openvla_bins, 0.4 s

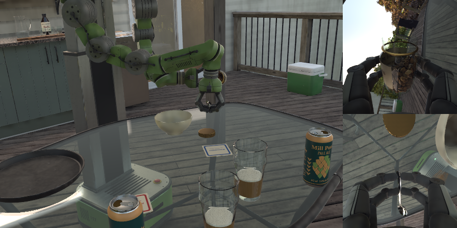R 157 -10 1411, 0 93 38, -99 -5 13, 4, tips 18 -12 129, 18 8 130, -18 9 131, -18 -9 131. L 209 -163 1542, 100 1 -3, 0 100 10, 66, tips 19 41 146, 18 -41 146, -18 -42 146, -18 40 146. Camera 518, -5 -94 -33

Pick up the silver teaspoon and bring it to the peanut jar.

129 120 120 115 130 127 7 128 126 129 128 127 127 128 128 128 128 128 128 128 128 128 128 128 128 104 128 128 128 128 128 128 128 128 128 128 128 128
